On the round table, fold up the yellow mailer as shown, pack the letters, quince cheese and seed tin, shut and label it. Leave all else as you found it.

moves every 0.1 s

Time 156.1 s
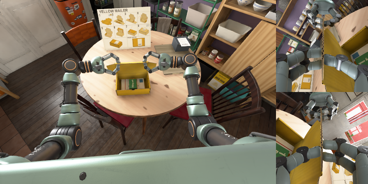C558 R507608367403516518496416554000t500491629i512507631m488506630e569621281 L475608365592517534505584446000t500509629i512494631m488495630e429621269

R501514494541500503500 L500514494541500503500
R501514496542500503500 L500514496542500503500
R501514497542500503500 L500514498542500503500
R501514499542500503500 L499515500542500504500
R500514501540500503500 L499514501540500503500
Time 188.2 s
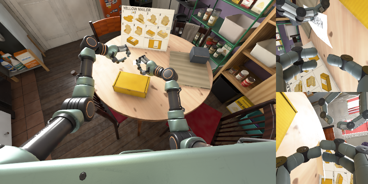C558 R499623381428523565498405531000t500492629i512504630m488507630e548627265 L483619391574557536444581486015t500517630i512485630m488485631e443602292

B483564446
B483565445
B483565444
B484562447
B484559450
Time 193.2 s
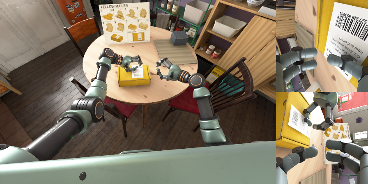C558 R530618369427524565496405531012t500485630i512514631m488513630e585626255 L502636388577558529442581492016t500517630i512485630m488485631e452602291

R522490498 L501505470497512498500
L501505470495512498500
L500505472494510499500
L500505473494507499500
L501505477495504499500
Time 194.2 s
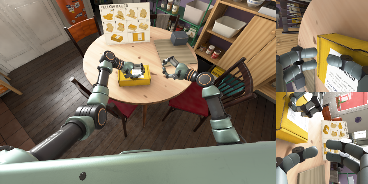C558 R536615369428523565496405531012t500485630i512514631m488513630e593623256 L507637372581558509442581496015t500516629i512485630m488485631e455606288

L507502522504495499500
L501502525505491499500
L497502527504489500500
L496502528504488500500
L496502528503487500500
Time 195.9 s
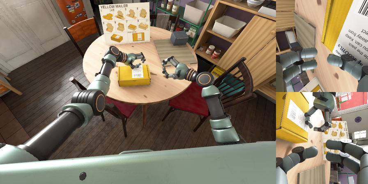C558 R536616369428523565497405531012t500485630i512514631m488513630e592623256 L506636397573557537443581486015t500517630i512485630m488485631e455595296

hold
Lt500503501
Rt500496500i500504500m500505500 L498500499t500508500i500496500m500496500
Rt500488500i500513500m500513500 L496486498t500518501i500488500m500487500
Rt500487501i500513500m500514500 L491472496t500520501i500488500m500488500
L476467488t500511500
L459471480t500499499
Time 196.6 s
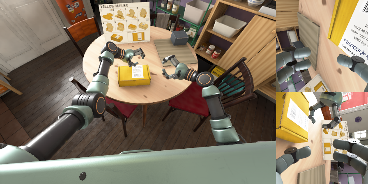C558 R536616368428524565497405531037t500472630i512526631m488526630e592623255 L502628395573557537443581486045t500535631i512473631m488473631e454599293

L448475475t500495499
Rt500500499 L446477475t500495499
Rt500500499 L447479475
L447479475t500499500
L453481478
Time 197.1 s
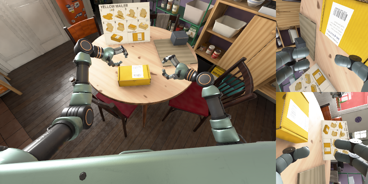C558 R536616369428524565497405531040t500471629i512528631m488528630e593623255 L476616382573557537443581486040t500529629i512472631m488472631e439609285

L461484482
L478490489
hold
hold
hold
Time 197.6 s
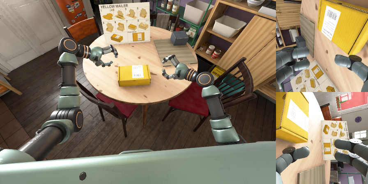C558 R536616369428524565496405531040t500471629i512528631m488528630e593623255 L466612377573557537444581486040t500529629i512472631m488472631e430610283

hold
hold
R500499498
R500498498
hold
hold
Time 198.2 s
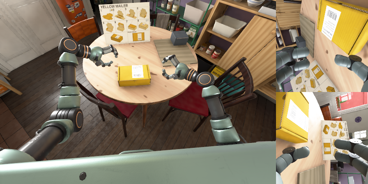C558 R536616368428524565497405531040t500471629i512528631m488528630e593623255 L466612377573557537444581486040t500529629i512472631m488472631e430610283

hold
hold
hold
hold
hold
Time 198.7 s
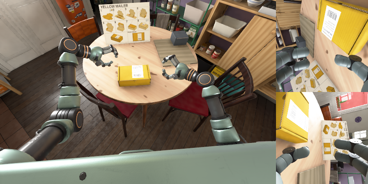C558 R536616368428524565496405531040t500471629i512528631m488528630e593623255 L466612377573557537444581486040t500529629i512472631m488472631e430610283

hold
hold
hold
hold
hold
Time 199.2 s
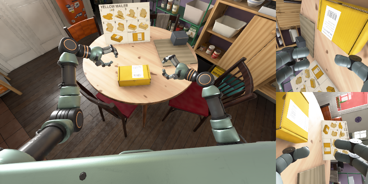C558 R536616368428524565496405531040t500471629i512528631m488528630e593623255 L466612377573557537444581486040t500529629i512472631m488472631e430610283

done
